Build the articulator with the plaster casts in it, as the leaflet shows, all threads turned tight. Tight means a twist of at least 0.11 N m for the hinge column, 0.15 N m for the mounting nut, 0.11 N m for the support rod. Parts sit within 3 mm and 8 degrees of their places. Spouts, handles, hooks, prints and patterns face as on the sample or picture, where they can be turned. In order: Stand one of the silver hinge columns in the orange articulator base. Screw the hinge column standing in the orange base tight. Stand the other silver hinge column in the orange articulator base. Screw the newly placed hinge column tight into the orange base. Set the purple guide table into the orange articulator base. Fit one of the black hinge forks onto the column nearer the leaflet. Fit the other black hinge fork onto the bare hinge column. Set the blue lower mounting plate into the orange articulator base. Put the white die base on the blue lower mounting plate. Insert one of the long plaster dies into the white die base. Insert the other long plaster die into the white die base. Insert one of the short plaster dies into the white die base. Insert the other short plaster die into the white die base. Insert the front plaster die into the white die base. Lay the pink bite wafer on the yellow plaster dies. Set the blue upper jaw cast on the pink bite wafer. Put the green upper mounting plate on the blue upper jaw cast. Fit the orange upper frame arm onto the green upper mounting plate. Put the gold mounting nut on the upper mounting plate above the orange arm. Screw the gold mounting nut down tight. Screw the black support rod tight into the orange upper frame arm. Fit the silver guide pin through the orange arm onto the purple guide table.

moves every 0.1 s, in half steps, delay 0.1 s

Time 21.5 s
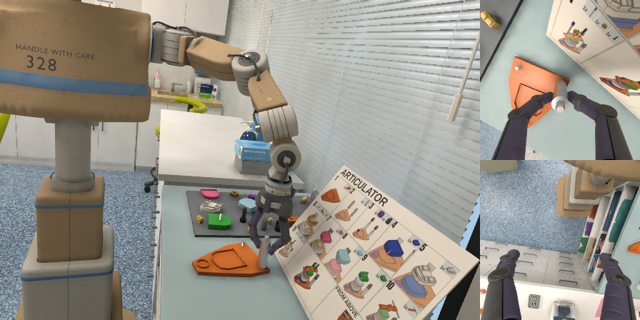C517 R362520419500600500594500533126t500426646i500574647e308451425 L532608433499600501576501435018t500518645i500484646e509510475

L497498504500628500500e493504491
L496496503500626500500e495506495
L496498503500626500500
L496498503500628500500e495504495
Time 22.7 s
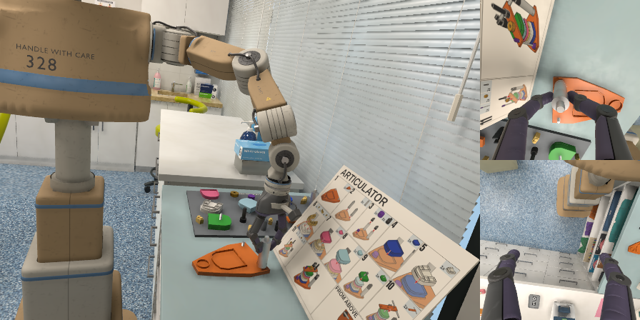C517 R362520419500600500594500533126t500426646i500574647e308451425 L533608433500600501416501445018t500518645i500484646e509510475

Lt500494498i500510497
Lt500501500i500499500
Lt500503500i500497500
L496498503t500504500i500497500
hold
Lt500501500
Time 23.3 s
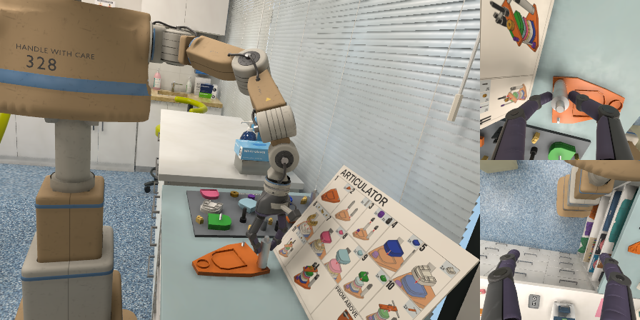C517 R362520419500600500594500533126t500426646i500574647e308451425 L532608433500600501417501445024t500521645i500481646e509510475

Li500498500
L498496502498494500500i500497500
L498496502498470500500t500501500
L497496504498442500500
L496494503500414500500
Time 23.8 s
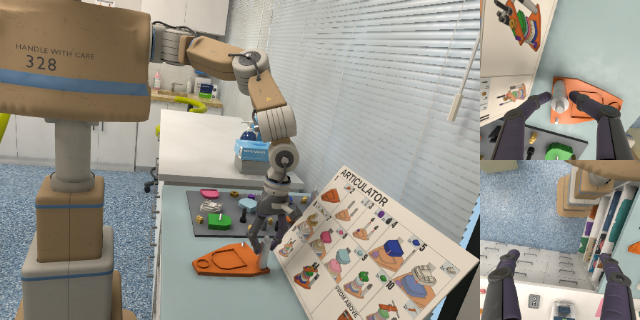C517 R362520419500600500594500533126t500426646i500574647e308451425 L533608433500600500422501438028t500523645i500478646e510510476

L497496504500392500500
L496496503500384500500
L496496503500380500500
L496496503500380500500
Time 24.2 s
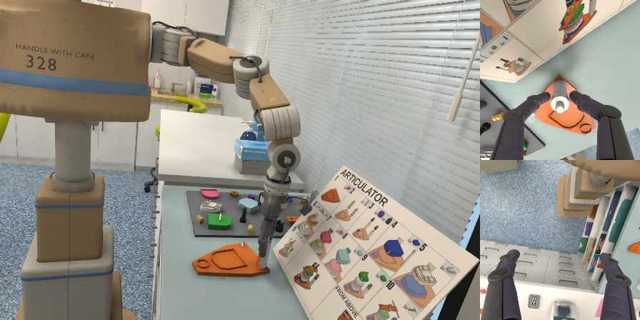C517 R362520419500600500594500533126t500426646i500574647e308451425 L533608433500600500469500405030t500524645i500477646e510513476

L496496503500382500500
L496496503500378500500
L496496503500378500500
L495496505500380502500
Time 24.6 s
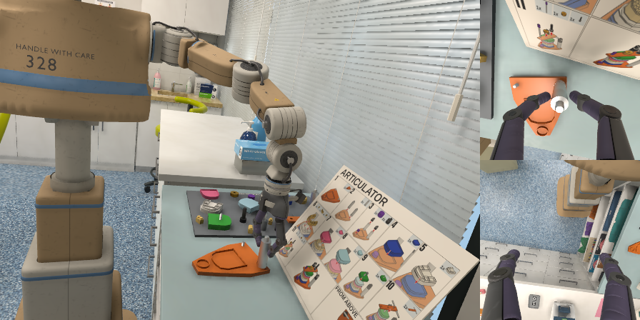C517 R362520419500600500594500533126t500426646i500574647e308451425 L533608433500600500551500414030t500524645i500477646e509517476

L494496503500380500500
L494496503500382500500e495504493
L494496503500382500500
L497494506500380500500
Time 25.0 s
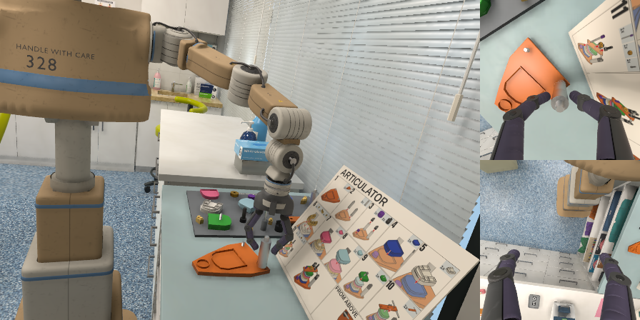C517 R362520419500600500594500533126t500426646i500574647e308451425 L532608433500600500598500482030t500524645i500477646e508519475

L495496505500380500500e495500495
L495496505500378500500
L496496503500382500500
L494496503500380500500e495504495
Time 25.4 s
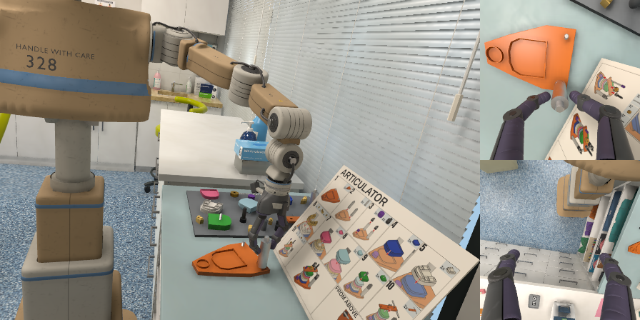C517 R362520419500600500594500533126t500426646i500574647e308450425 L533608433500600500572500569030t500524645i500477646e508519476

L493496505500380500500
L495494505500380500500
L495496505500382500500
L494496503500380500500
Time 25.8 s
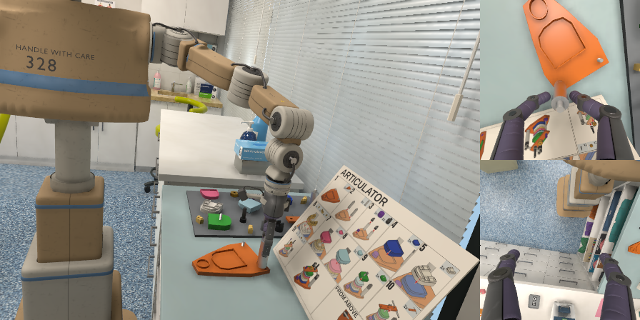C517 R362520419500600500594500533126t500426646i500574647e308451425 L533608433500600500496500600030t500524645i500477646e508520476

L495496505500382500500
L496496503498380500500
L495496505498384500500
L495496505500396500500
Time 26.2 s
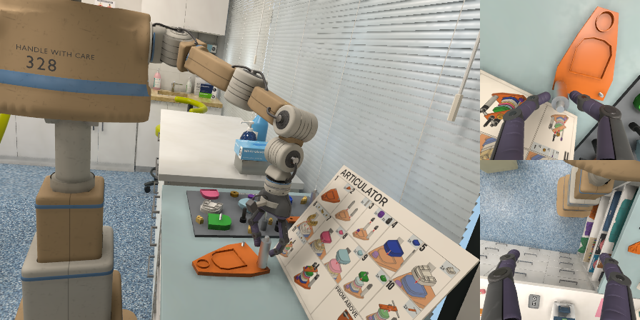C517 R362520419500600500594500533126t500426646i500574647e308451425 L532608432500600500423500564030t500524645i500477646e507522476

L496496503500418500500
L494496503500454500500
hold
hold
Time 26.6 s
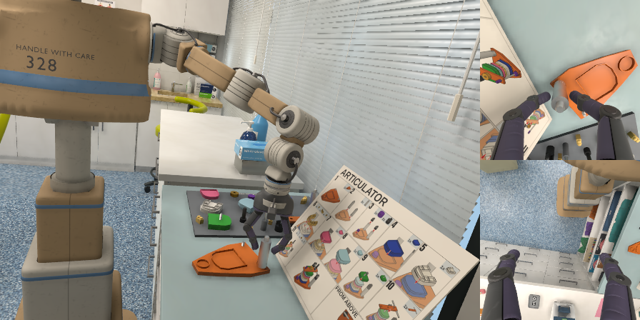C517 R362520419500600500594500533126t500426646i500574647e308451425 L532608433500600500401500511030t500524645i500477646e507523476

hold
Lt500496500i500504500
hold
Lt500496501
Lt500501500i500501500
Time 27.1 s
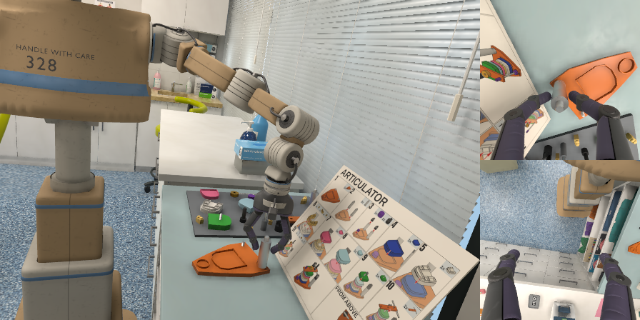C517 R362520419500600500594500533126t500426646i500574647e308451425 L532608433500600500401500510027t500522645i500478646e507523476

Lt500493498i500512496
Lt500482492i500527488
Lt500474488i500537480
L496494503t500477489i500534482
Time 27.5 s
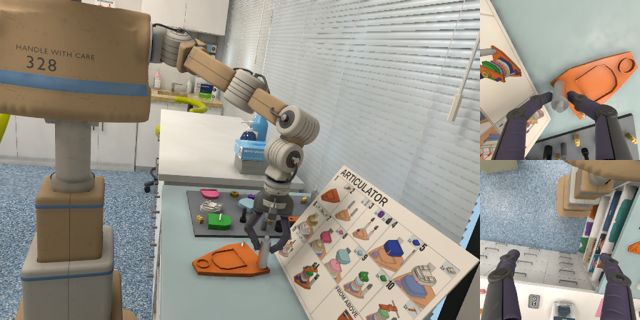C517 R362520419500600500594500533126t500426646i500574647e308451425 L532608433500600500401500511019t500518645i500483646e507523476

L496494503500514500500t500478490i500532483
L496494503500542500500t500480491i500530485
L494496503500574498500t500481492i500528487
L496496503498600498500t500482493i500526488
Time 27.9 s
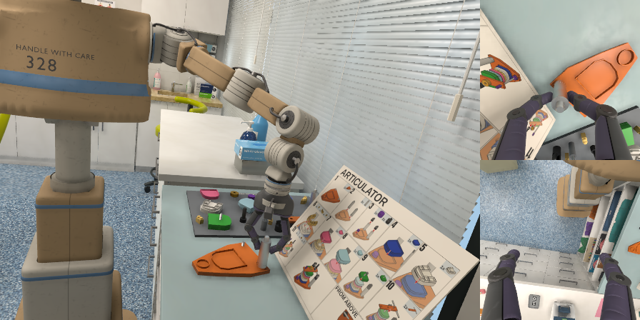C517 R362520419500600500594500533126t500426646i500574647e308451425 L532608433500600500404500530018t500518645i500483645e506522475

L496496503498612500500t500483493i500525489
L496496503500618500500
L496496503500620500500t500484494i500523490
L496496503500622500500
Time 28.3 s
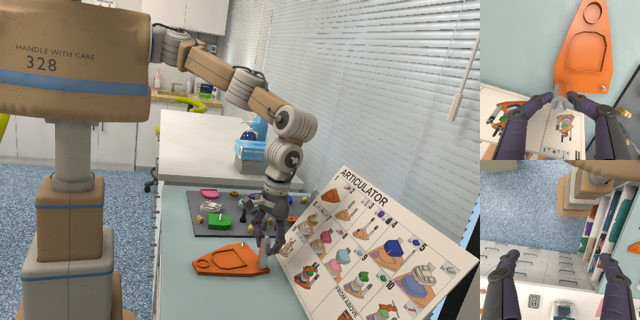C517 R362520419500600500594500533126t500426646i500574647e308451425 L532608433500600500454500589019t500518645i500483646e507522476

L496496503500620500500t500485494i500522490
L496496503500618498500i500522491
L496496503500618498500i500521491
L496496503500620500500e499482496
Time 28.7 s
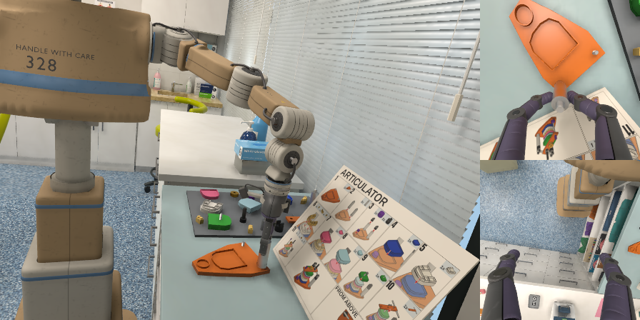C517 R362520419500600500594500533126t500426646i500574647e308451425 L532608433500600500536500593019t500518645i500483646e507520475

L496496503500620500500t500486494
L496496503500622500500
L496496503500622500500
L496496503498620500500
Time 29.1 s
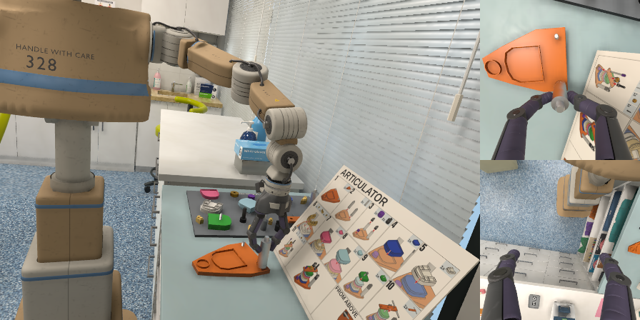C517 R362520419500600500594500533126t500426646i500574647e308451425 L532608433500600500593500536019t500518645i500483646e508517476

L496496503498622500500
L496496503500620500500
L494496501500622498500
L494496501500622498500
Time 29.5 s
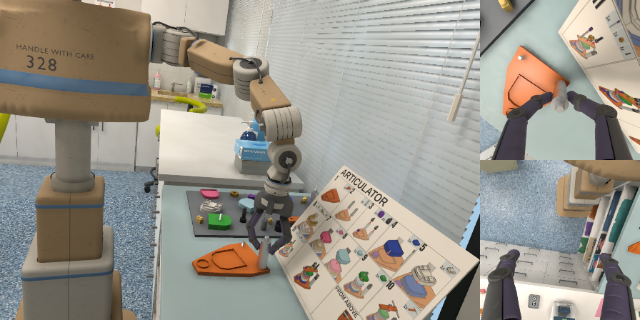C517 R362520419500600500594500533126t500426646i500574647e308451425 L532608433499600500593501463019t500518645i500483646e509514476

L496496503500618500500
L496496503500618500500
L496496501500620500500e495500493
L494496501500620500500
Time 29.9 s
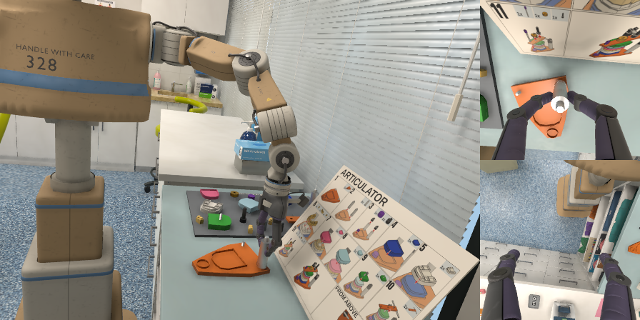C517 R362520419500600500594500533126t500426646i500574647e308451425 L532608433500600501524501403019t500518645i500483646e509510476

L494496503498622500500e498508500
L496496503498622500500t500485494i500523490
L496498503500610500500e495504493
L494496501500592498500
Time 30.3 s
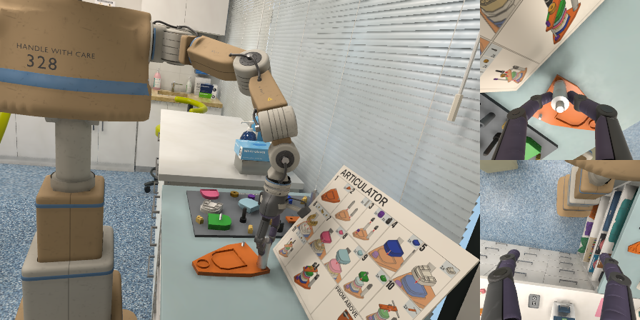C517 R363519419500600500594500533126t500426646i500574647e308450425 L532609433500600500452500412019t500518645i500483646e510510476

L494496501500564500500
L496496503500532500500
hold
Li500522491
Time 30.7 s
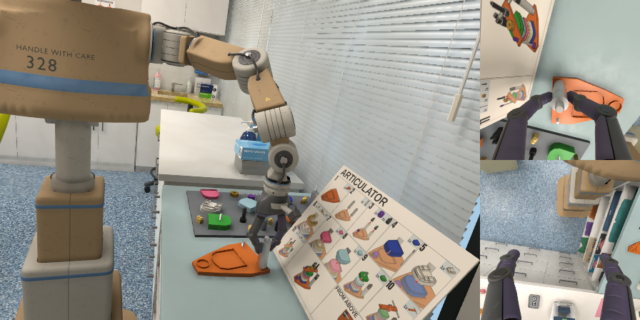C517 R362520419500600500594500533126t500426646i500574647e308451425 L532609433501600500417501445019t500518645i500483646e510509476

hold
Lt500493498i500511496
Lt500501500i500501500
Lt500502500i500498500
Lt500504500i500497500
hold
Lt500501500
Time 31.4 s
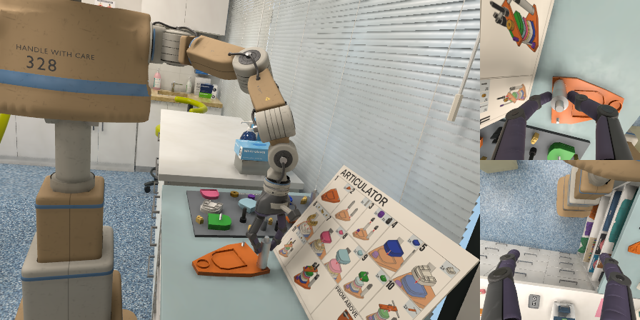C517 R362520419500600500594500533126t500426646i500574647e308451425 L532608433500600500417501444024t500520645i500480646e510509476

hold
Lt500501500i500498500
L496496501500484500500
L496496501500458500500t500502500
L498496502498426500500
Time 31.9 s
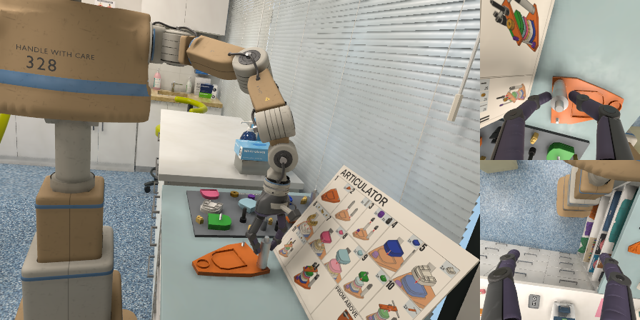C517 R362520419500600500594500533126t500426646i500574647e308451425 L532609433500600500417501444027t500522645i500478646e510509476

L497496504498400500500
L497496504500386500500t500501501
L497496504502382500500
L496496501500380500500
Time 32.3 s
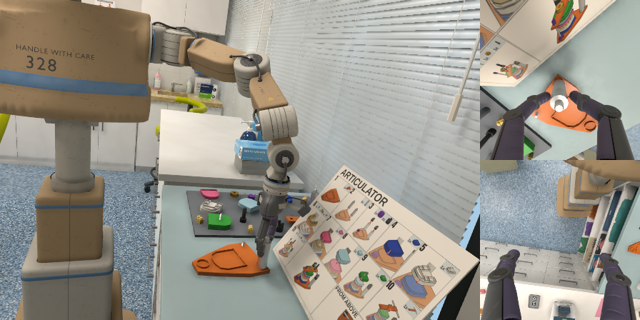C517 R362520419500600500594500533126t500426646i500574647e308451425 L532608433500600500470500405030t500524646i500477646e510512476

L496496503500380500500
L497496506500380500500
L496496503500380500500
L496498503500382500500
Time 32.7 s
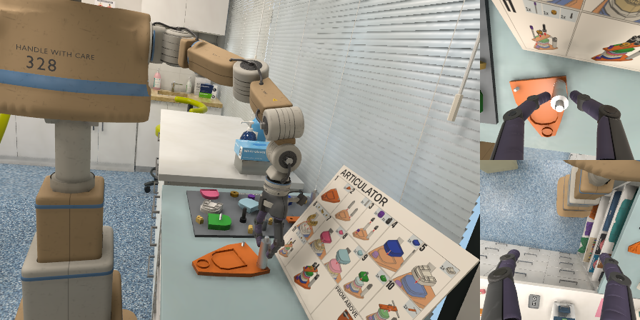C517 R362520419500600500594500533126t500426646i500574647e308451425 L532608433500600500543500410031t500524646i500477646e509516476

L496496503500380500500
L495496505500380500500
L495496505500382500500e493504491
L495496505500380500500
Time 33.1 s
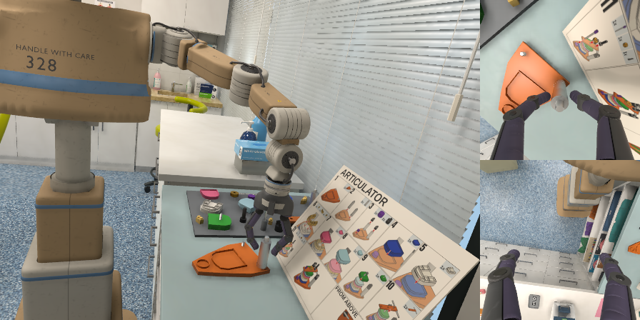C517 R362520419500600500594500533126t500426646i500574647e308451425 L532608433500600500598500481031t500524646i500477646e508519476

L496494503500380500500e493500491
L494496503500380502500
L494494501500380500500
L495496505500380500500e499500496
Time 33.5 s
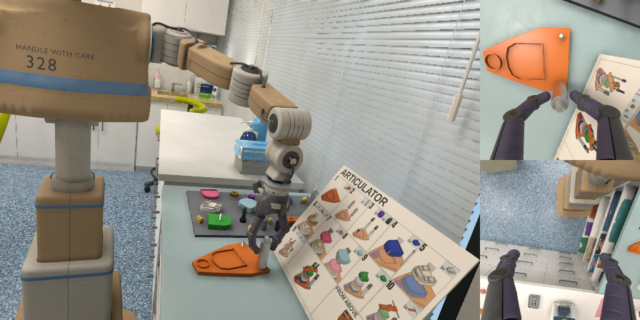C517 R362520419500600500594500533126t500426646i500574647e308451425 L532608432500600500579500562031t500524646i500477646e508519475

L495496505500378500500
L497496506500378500500
L495496505500382500500
L495496505500382500500
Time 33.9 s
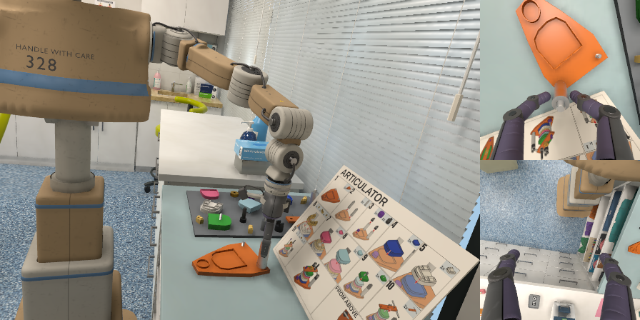C517 R362520419500600500594500533126t500426646i500574647e308451425 L532608432500600500516500599031t500524646i500477646e507520475

L495496505500378500500
L494496503500378500500
L494494503500378500500
L495496505500392500500
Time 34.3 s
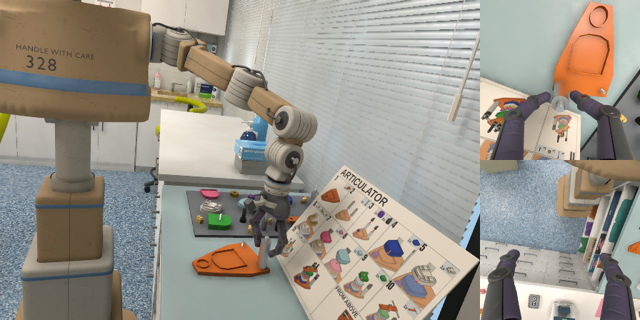C517 R362520419500600500594500533126t500426646i500574647e308451425 L532608432500600500429500571031t500524646i500477646e507521475

L495496505500410500500
L496496503500438500500
L494496503498470500500
L494494503498492498500
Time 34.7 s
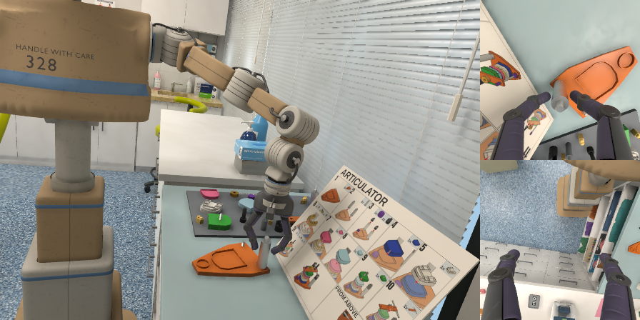C517 R362520419500600500594500533126t500426646i500574647e308451425 L532608433500600500401500514031t500524646i500477646e506522475

L495496505
L497496504500500500500
hold
L496494503
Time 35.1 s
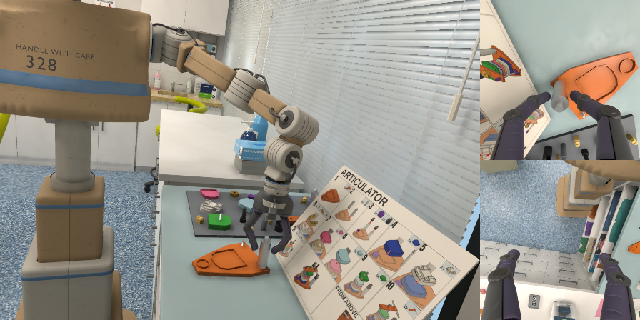C517 R362520419500600500594500533126t500426646i500574647e308451425 L532608433500600500401500510031t500524646i500477646e507523476

hold
hold
hold
Lt500494500i500504501
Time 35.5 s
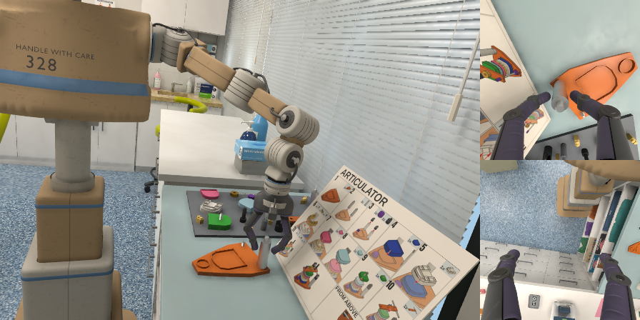C517 R362520419500600500594500533126t500426646i500574647e308451425 L532608433500600500401500510031t500524646i500477646e507523476

hold
Li500504500
Lt500497499i500505499
L496496503500516500500t500498499i500503499
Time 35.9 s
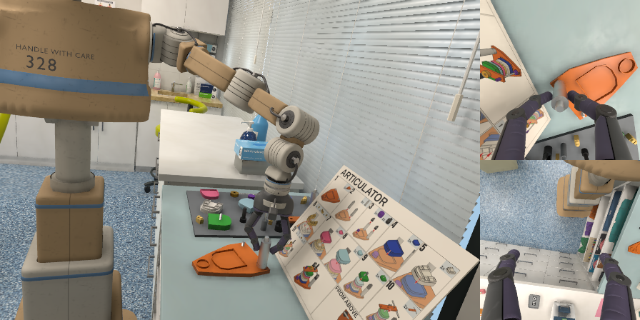C517 R362520419500600500594500533126t500426646i500574647e308451425 L532608433500600500401500510023t500520647i500480647e507523476

L496496503500542500500
L496496503500574498500
L495498505500600498500t500496499i500505499
L495498505500614500500t500492497i500511496
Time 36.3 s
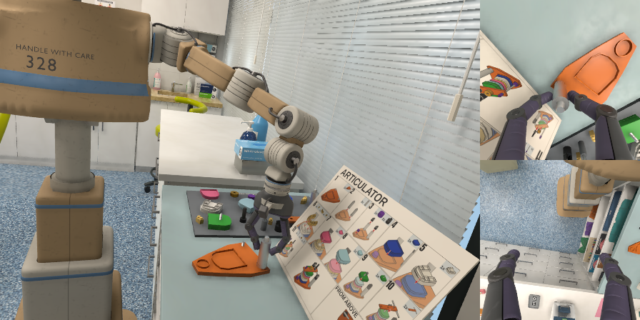C517 R362520419500600500594500533126t500426646i500574647e308451425 L532608432500600500411500545022t500520646i500481647e507522475

L495496505500620500500t500488496i500516494
L494496503500618500500
L496496503500622500500i500514495
L496496503500620500500t500491496i500513495
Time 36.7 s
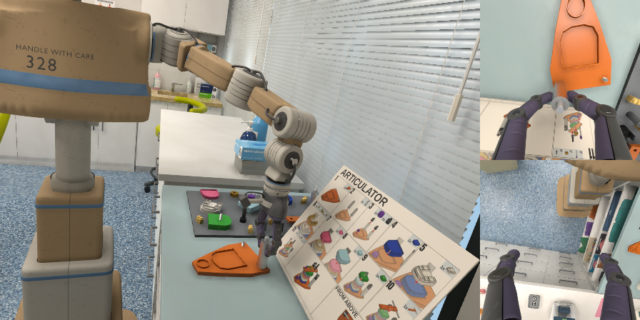C517 R362520419500600500594500533126t500426646i500574647e308451425 L532609433500600500473500596019t500518646i500483646e507521475

L496496503498622500500t500491497i500512496
L496496503498620500500t500492497i500511496e506486501
L496496503500620500500t500491497i500512496
L496494503500622500500
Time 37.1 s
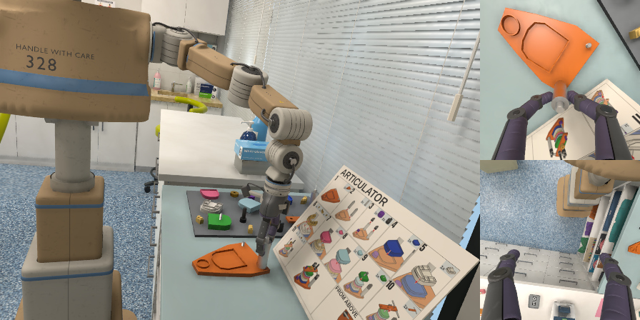C517 R362520419500600500594500533126t500426646i500574647e308451425 L532609433499600500555501584020t500519646i500482646e508519476

L496494503500618500500t500490497i500513496
L496496503500620498500
L494496503500620498500
L494496503500620500500t500492497i500512496
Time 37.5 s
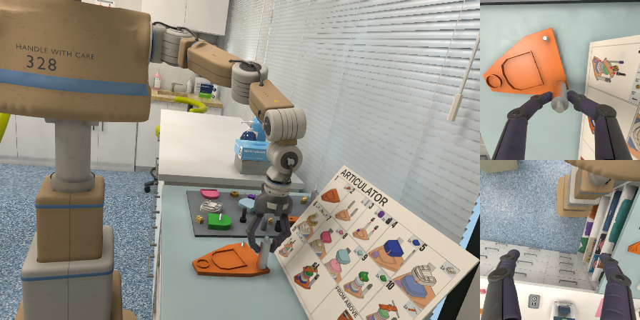C517 R362520419500600500594500533126t500426646i500574647e308451425 L532609433500600501599500515020t500518646i500482646e508516475

L496496501500622500500t500493498i500509497
L496496501498620500500t500494498i500507498
L494496503498620500500t500495498i500506498
L494496503500620500500i500506498
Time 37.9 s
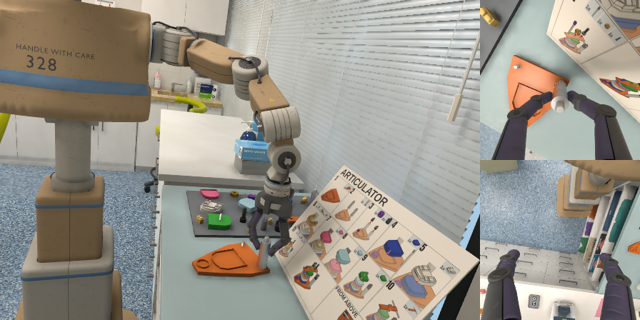C517 R362520419500600500594500533126t500426646i500574647e308451425 L532609433500600500577500436020t500519646i500482647e509513476

L496496503500618498500t500495498i500505498
L496496501500620500500t500494498i500506498e495498493
L496496503500622500500t500492498i500510497e494506499
L496496503500620500500t500491497i500513496
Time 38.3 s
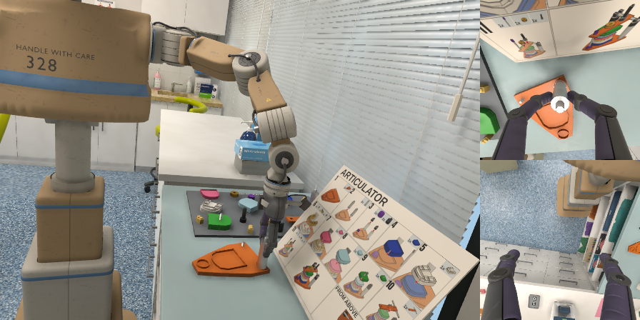C517 R362520419500600500594500533126t500426646i500574647e308451425 L532609433500600501514501401021t500519646i500482646e509510476

L496496503498620500500t500490496i500513495e498504500
L496496503498612500500t500492497i500512496
L496496503500592500500t500493498i500510497
L496496503500562498500t500494498
